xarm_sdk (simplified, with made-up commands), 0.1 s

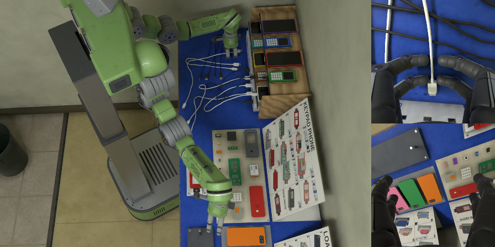R 98 -601 1007, 0 0 -100, 70 71 0, 126, tips 18 -74 147, 18 74 147, -18 74 147, -18 -74 147. L 577 125 797, 1 0 -100, 36 93 0, 12, tips 18 14 130, 18 -14 130, -18 -14 130, -18 14 130. Base. Camera -124 -968 2527, 17 44 -88, 88 -47 -6
right.set_servo_cartesian([97.7, -600.9, 1006.5, -180.0, 0.1, 135.3])
right.set_gripper_position(850)
right.move_thumb(18.4, -73.9, 146.7)
right.move_index(18.4, 73.7, 146.7)
right.move_middle(-18.4, 73.7, 146.7)
right.move_ring(-18.4, -73.7, 146.7)
left.set_servo_cartesian([577.1, 125.1, 797.2, 179.9, 0.3, 158.9])
left.set_gripper_position(84)
left.move_thumb(18.4, 14.2, 130.2)
left.move_index(18.4, -14.2, 130.3)
left.move_middle(-18.4, -14.0, 130.4)
left.move_ring(-18.4, 13.9, 130.4)
base.move(0.0, 0.0, 0.0)

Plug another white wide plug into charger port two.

right.set_servo_cartesian([98.2, -600.9, 1006.5, -179.9, 0.1, 135.4])
right.move_index(18.4, 73.6, 146.7)
right.move_middle(-18.4, 73.6, 146.7)
right.move_ring(-18.4, -73.6, 146.7)
left.set_servo_cartesian([577.3, 125.5, 795.6, 179.9, 0.2, 158.9])
left.set_gripper_position(22)
left.move_thumb(18.4, 9.2, 130.2)
left.move_index(18.4, -9.2, 130.3)
left.move_middle(-18.4, -9.0, 130.3)
left.move_ring(-18.4, 8.9, 130.4)
base.move(0.1, 0.0, 0.0)
